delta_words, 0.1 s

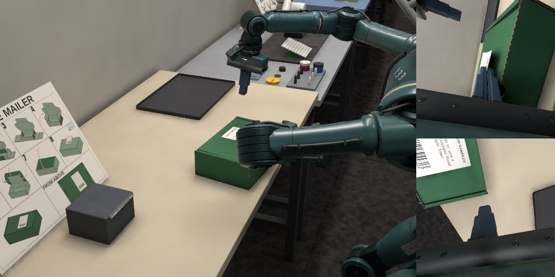R 103 586 1442, -11 99 4, -88 -12 46, 0. L 146 662 1281, -64 17 75, 16 98 -9, 0. Base. Camera 752, 0 46 89, 100 1 0

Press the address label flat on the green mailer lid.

R left 26 down 18 near 59 tipaway 0 L right 0 B500500500
